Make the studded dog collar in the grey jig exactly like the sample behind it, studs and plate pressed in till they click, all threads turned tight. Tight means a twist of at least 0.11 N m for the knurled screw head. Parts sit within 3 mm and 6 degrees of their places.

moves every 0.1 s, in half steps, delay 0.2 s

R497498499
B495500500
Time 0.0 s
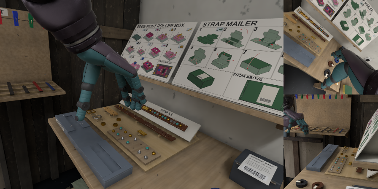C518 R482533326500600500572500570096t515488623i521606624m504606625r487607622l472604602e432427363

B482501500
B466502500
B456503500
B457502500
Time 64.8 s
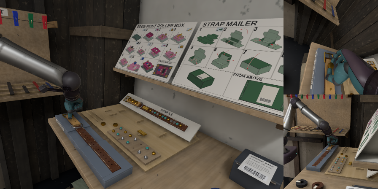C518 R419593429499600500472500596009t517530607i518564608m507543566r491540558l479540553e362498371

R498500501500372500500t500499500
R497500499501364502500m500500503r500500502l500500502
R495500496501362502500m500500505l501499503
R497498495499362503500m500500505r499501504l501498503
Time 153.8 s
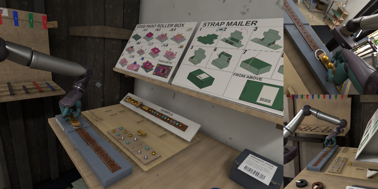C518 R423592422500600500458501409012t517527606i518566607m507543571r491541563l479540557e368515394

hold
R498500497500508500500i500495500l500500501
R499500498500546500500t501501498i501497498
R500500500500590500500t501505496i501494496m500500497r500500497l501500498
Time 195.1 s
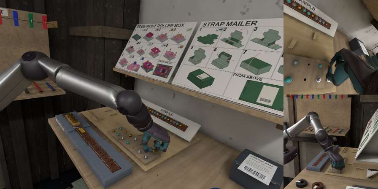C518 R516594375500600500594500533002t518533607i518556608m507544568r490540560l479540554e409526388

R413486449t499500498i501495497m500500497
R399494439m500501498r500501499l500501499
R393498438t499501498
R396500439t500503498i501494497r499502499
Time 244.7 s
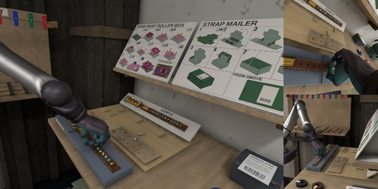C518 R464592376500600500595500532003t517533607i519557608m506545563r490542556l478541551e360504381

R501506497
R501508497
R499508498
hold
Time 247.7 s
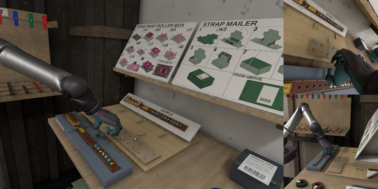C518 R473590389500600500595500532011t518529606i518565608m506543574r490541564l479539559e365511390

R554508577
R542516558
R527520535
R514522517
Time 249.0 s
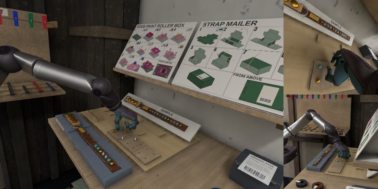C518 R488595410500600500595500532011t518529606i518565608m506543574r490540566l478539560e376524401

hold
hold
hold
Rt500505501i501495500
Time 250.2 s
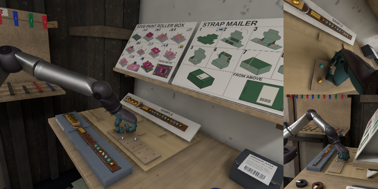C518 R488598410500600500594500533005t518530607i519555608m506543574r490540566l478539560e377524401

Rt500506498
Rm500500497r500500497l501500497
R499494498t500503498i501496497m500500497r500500497
R498486497m500500497l500500498
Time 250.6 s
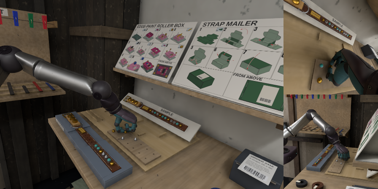C518 R488598410500600500594500533002t518533607i518557608m507543572r490540563l479539557e377524401

R497476495m500500497r500500497l500500498
R495468492m500500497l500501498
R484466479
R472468464m500501498r500501499l500501499
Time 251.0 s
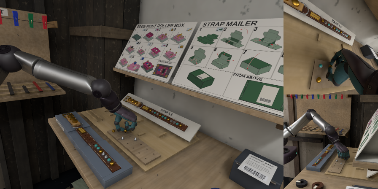C518 R487595410500600500594500533002t518533607i519557608m507543568r490540560l479539554e377524400

R450478442
R434488424
R424496411m500500499r500501499l500501499
R421498408e443444444
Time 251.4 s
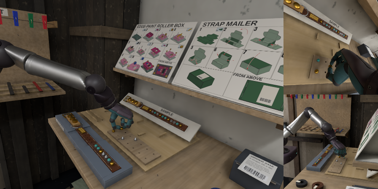C518 R482591404500600500594500533003t518533607i519557608m507544565r490541558l478541553e373519398

R424500411i501495497r500501499e446448442
R428502418t500503498i501494497m500501499r499501499e450454444
R441504431t500504497i501493496l500500499e459466455
R454506447t500503498i501494497r500501499e470476465
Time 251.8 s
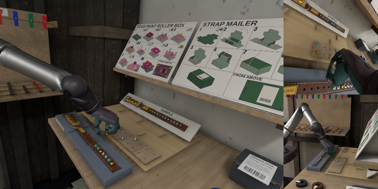C518 R469590389500600501594500533002t518533607i519557608m507544564r490542557l478542552e363510389

R469508463e482486476
R479510475t500502499i501495498e490490485
R490508485l501500501
Ri501495497r500500501
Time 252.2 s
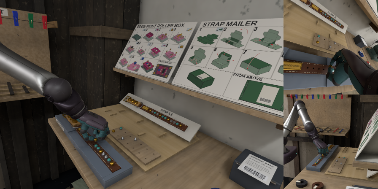C518 R461591381500600501594500533003t518533607i518557608m507545564r490543556l478542551e357505382

Rm500499501
hold
R499500498
hold
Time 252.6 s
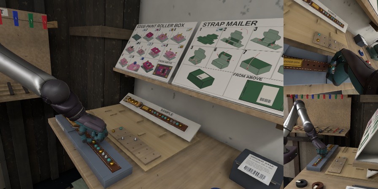C518 R461592380500600500594500533003t518533607i519557608m507545564r490543557l478542552e357504381

hold
R499504498
R500506500
R501508497
R501508497
R501508497
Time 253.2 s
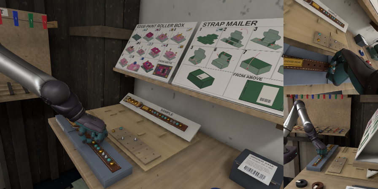C518 R461593380499600500594500533003t518533607i518557608m507544564r490543557l479542552e357505381

R499506498
hold
Rt499503498
Ri501494497m500501499r500500499
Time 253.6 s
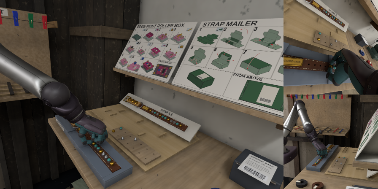C518 R461594380500600500595500533003t518533607i518557608m507544565r490543557l479542552e358505381

Rt499504497i501493496l500500499
Rt500505497i502492496
Rt500509495i502489493
R501504497t502517490i504482488m500499501r500500501l500500501
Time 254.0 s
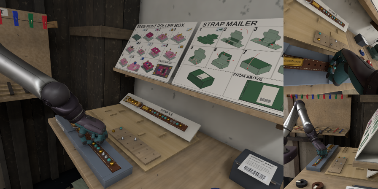C518 R461594380500600500594500533003t518533607i518557608m507545564r490543557l478542552e358505381

R501506497t503524484i506476481
R498510497m500500499r499500500l501500500
R498516497t503525483i506475481r499500499l500500499
R498522497
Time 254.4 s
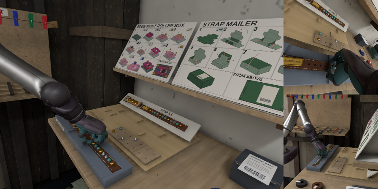C518 R461594380500600500594500533002t518533607i518557608m507544564r490543557l478542552e358504381

R498526497
R498526497
hold
hold
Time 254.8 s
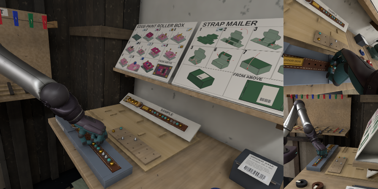C518 R460595380500600501595499533003t518534606i518558608m507545563r489543557l478542551e358504381

hold
R499512498t502514493i503486493
R502502499t500500501i500499500
R502498499t500498500i500502500
R502496499t500495500i500504500
R504484500t500493501i499508500m500499503r500500502l500500501
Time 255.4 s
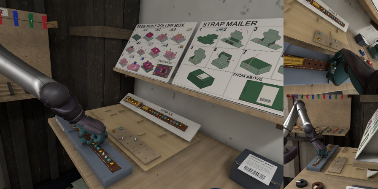C518 R460595380500600500594500533003t518534606i518558608m507545563r489542557l478542551e358504381

R510476501t500495500m500499506r500499504l500500503
R527474509t500499500m500500506l501499503
R544478517t500502500i500501500m500500506r501497504l501498505
R571484528i500499500m500500505r501498504l501499503e556518528
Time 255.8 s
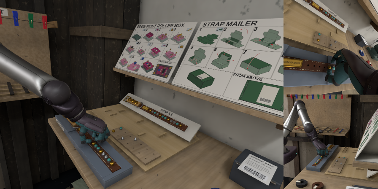C518 R461593380500600500594500533013t518527606i518565607m507544567r490542559l478541553e358505382

R592492536i500499500l500500503e578528536
R606496543m500500502r500500502l500500502e590536540
R612500544r500500502
R610500545r500501502l501499502
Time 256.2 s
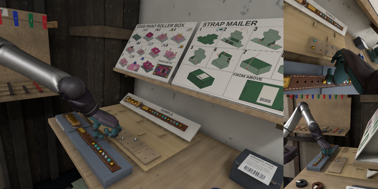C518 R473590385499600500594501533011t518529606i518565608m507544573r491540564l478540557e365508386

R606502543
R590506537
R568514528
R541520516
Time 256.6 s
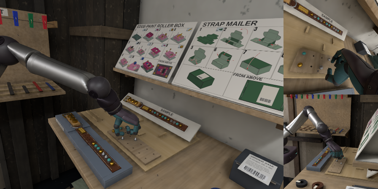C518 R492590393499600500594501533010t518529606i518565608m507544574r491540566l479539560e381516393

R524522508
R511518502
hold
hold
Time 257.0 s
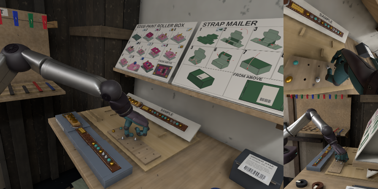C518 R499594396499600500594501533010t518529606i518565608m507544574r491540566l479539560e389521395

hold
hold
R499506498
R499514498
R499518498
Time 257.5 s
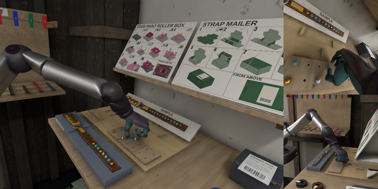C518 R499595396499600500594500533010t518529606i518565608m507544574r491540566l479539560e390522395

R499516498
hold
R498504497499500498500
hold
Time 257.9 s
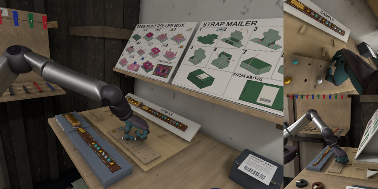C518 R499597396499600500594500533010t518529606i518565608m507544574r491540566l479539560e390523396

Rt500505500i501495500
R501498497
Ri501495500
Ri500495500
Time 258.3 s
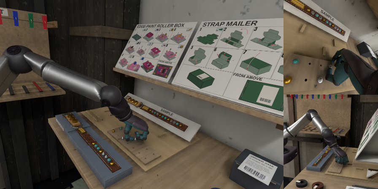C518 R499598396500600500594500533007t518532607i518562608m507544574r491540566l479539560e390523396

Rt500497500i500495500
Rt500498500i499500500
Rt500503498i500498498r500500499l500500499
Ri501497498m500500498r499500497l500500498
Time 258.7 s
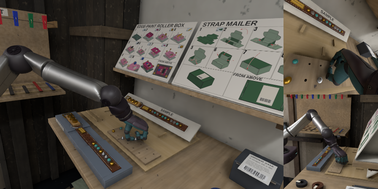C518 R499598396500600500594500533004t518531607i518557608m507544574r491540566l479539560e390523396

R499498498t500504498m500500497l500500497
R499492498i501496499m500500497r500500497
R499486498t501504498i501495498m500500497r500500497l501500497
R496476498t500503499m500500497r500500497
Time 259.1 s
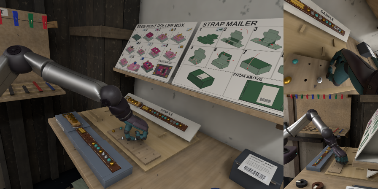C518 R499598396500600500594500533003t518533606i519558608m507544571r490540563l479539557e390523396

R491468497m500500497r500500497l501501498
R473466491m500500497r500501498l500501498
R451468484i500496498m500500497r500501498
R422478472
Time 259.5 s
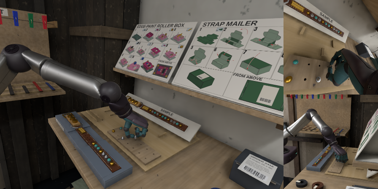C518 R499594396500600500594500533002t518533607i519557608m507544568r490540560l479540554e389522396

R397488466r500501499l500501499
R382496462e401446464
R376500459i501495498m500501499r500501499l500501499
R381500460t500505497i501494497r499501499
